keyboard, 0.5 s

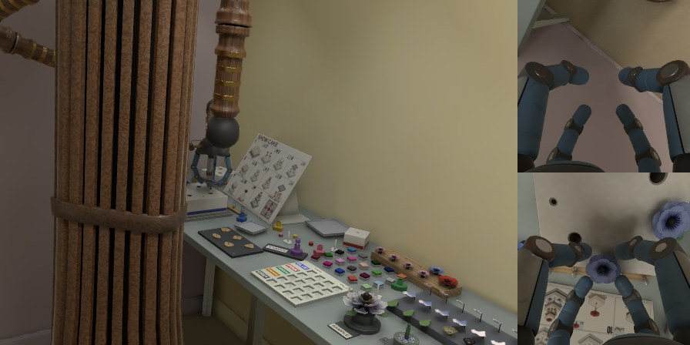R -130 593 2059, 0 100 0, 3 0 100, 51, tips 0 -35 179, 34 0 179, 1 36 179, -37 0 179. L -658 507 2127, 0 100 0, 49 0 -87, 60, tips 0 40 179, 40 0 179, 0 -40 179, -39 0 179. Base. Camera 709, 3 25 97, 99 -10 0

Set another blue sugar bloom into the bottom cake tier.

R> d3 r18 w2 x10 thumb 0 4 0 index -5 0 0 middle 0 -6 0 ring 4 0 0
